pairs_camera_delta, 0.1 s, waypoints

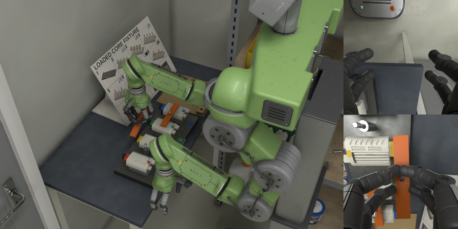R -123 19 1714, 2 71 70, -90 -29 32, 0, tips 19 -5 141, 18 5 140, -18 19 146, -18 -14 145. L -16 282 1499, 2 72 70, -45 63 -63, 80, tips 19 48 146, 18 -48 146, -18 -48 146, -18 48 147. Base. Camera 1355, -2 -71 -70

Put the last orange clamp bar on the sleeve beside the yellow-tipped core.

R: position x=+14 y=+41 z=-43 rotation rx=-0.3 ry=+0.7 rz=+0.7 thumb thumb_x=+0 thumb_y=-6 thumb_z=+2 index index_x=+0 index_y=+6 index_z=+3 middle middle_x=+0 middle_y=-10 middle_z=-3 ring ring_x=+0 ring_y=+11 ring_z=-4 | L: position x=+1 y=-1 z=+0 rotation rx=+0.4 ry=-0.7 rz=-0.1 grip=+1 thumb thumb_x=+0 thumb_y=+0 thumb_z=+0 index index_x=+0 index_y=-1 index_z=+0 middle middle_x=+0 middle_y=-1 middle_z=+0 ring ring_x=+0 ring_y=+0 ring_z=+0 | base forward=-1 left=+0 turn_left=+0.0
